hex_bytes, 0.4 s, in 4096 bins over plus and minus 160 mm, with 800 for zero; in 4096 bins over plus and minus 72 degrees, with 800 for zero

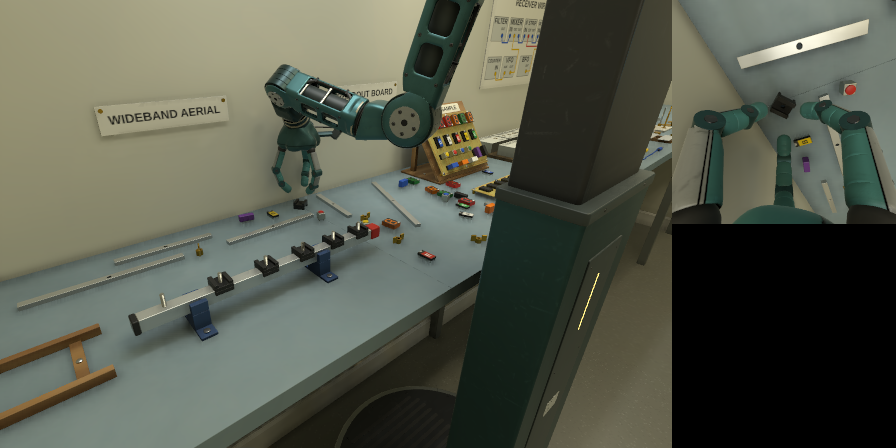R -85 309 855, 0 100 -1, -22 -1 -97, 43, tips 0 -30 152, 26 15 152, -26 15 153. Base. Camera 368, 0 44 90, 100 0 0

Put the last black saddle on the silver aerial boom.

7ED80185D800800800B4B800800800800800800800800800800800800
